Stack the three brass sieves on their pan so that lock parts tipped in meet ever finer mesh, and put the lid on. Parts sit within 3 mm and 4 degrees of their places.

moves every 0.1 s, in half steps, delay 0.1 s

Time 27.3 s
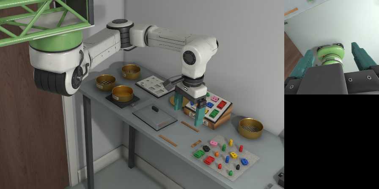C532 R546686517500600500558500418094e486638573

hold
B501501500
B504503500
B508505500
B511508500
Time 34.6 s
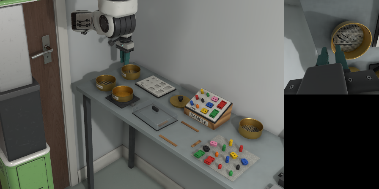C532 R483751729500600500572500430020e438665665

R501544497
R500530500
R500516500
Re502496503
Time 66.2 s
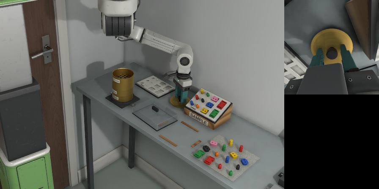C532 R556761656500600500543500410040e481673673

R500498500500500500465
hold
R500496500
R500484500
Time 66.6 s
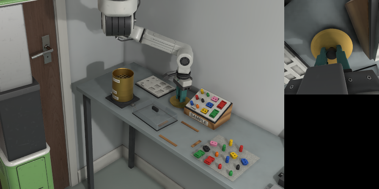C532 R556761656500600500543500410025e481673673

R497468499
R484442500e482464517
R470418501e466448522
R453406502
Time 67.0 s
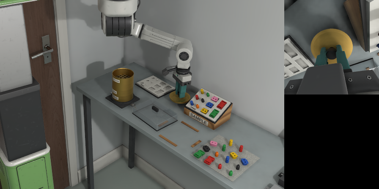C532 R555754656500600500543500410025e479670675

R441408502
R430414503
R423420503
R417428504e413442493
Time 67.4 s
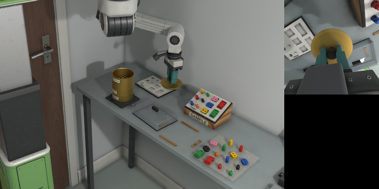C532 R544735657500600500543500410025e465658678

R411434505
R404442505
R399452505
R396466504
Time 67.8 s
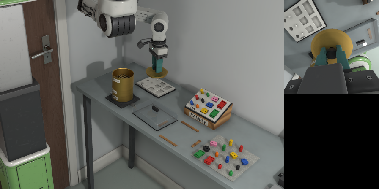C532 R525721658500600500544500410025e445647674

R395476505e390456437
R392490505
R395502505
R408514505
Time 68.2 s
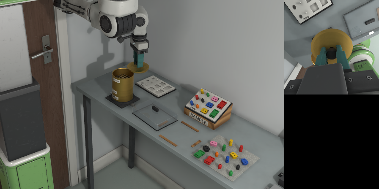C532 R502716659500600500543500410025e422638661

R426518504
R448514502
R469510502
R487504501
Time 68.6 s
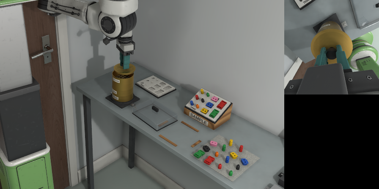C532 R485719660500600500543500410025e408636646

R496500500
hold
hold
R500500500
R501504502
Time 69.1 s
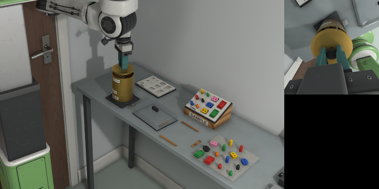C532 R484720660500600500544500410025e407636645

R501508502
R500510500
R500510500
R500510500
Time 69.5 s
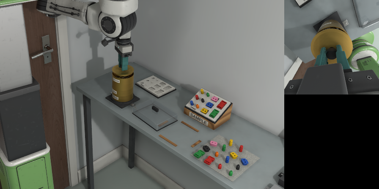C532 R484721660500600500544500410025e407637645

R500510500
R500510500
R500510500
R500510500
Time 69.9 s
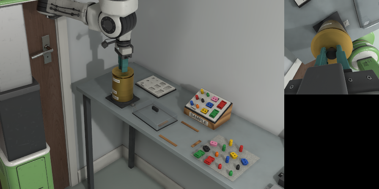C532 R484724660500600500543500410025e407639645

R499510498
R500510500
R500510500
R500498500
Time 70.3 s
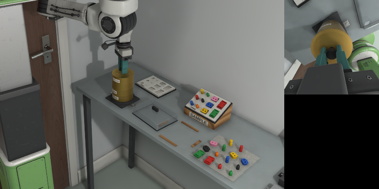C532 R484726660500600500543500410025e408640645

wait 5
R500500500500500500526
hold
hold
hold
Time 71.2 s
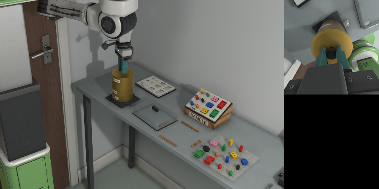C532 R484726660500600500543500410028e408640645

hold
hold
R500498500
R500488500
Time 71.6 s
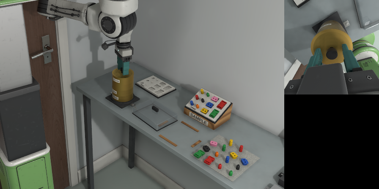C532 R484726660500600500543500410051e408640645

R499474498
R494456497
R484444493
R464444482
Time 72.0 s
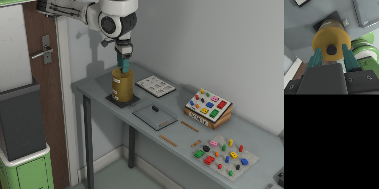C532 R484720660500600500544500410051e407637644

R446454474
R442468471
R448480474
R464490482
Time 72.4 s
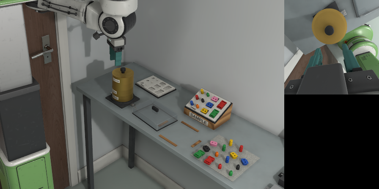C532 R474711655500600500544500410051e399628632

R477496488
R490498494
hold
R500500500
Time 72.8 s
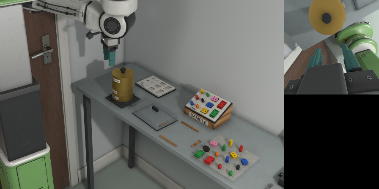C532 R469709653500600500544500410051e395625624

hold
hold
hold
hold
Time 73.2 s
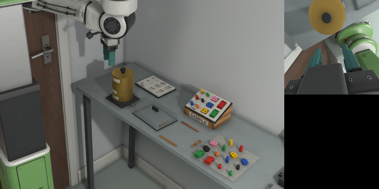C532 R469709653500600500543500410051e395625624

hold
hold
hold
hold
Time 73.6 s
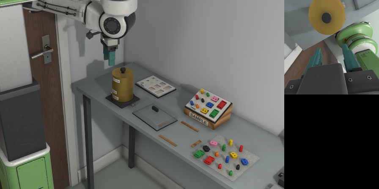C532 R469709653500600500544500410051e395625624

done
